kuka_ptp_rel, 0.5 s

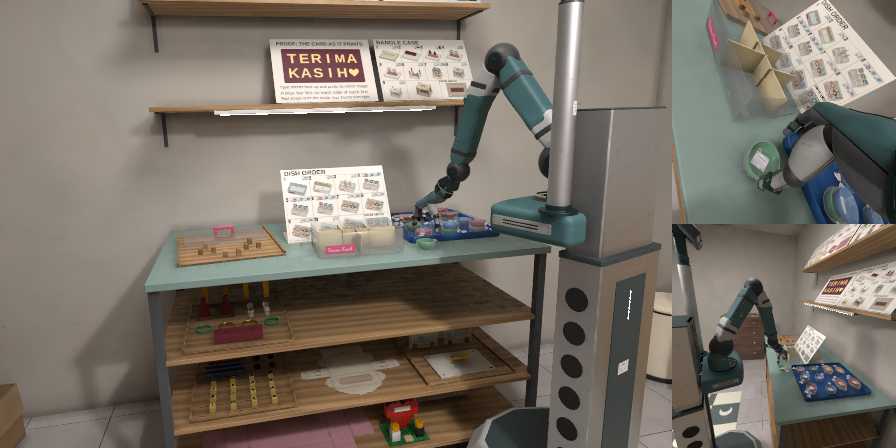R joints -14 26 137 -21 -2, 492 119 77, 1 -1 -100, 97 26 0, 50, tips 15 3 125, 15 91 126, 6 43 74. Torso joints 645. Base. Camera -766 1222 466, 84 -49 -22, -51 -86 -3

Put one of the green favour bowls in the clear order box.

PTP_REL {A1 0.17, A2 7.33, A3 -1.63, A4 -5.20, A5 -0.14}
GRIP(49.6)
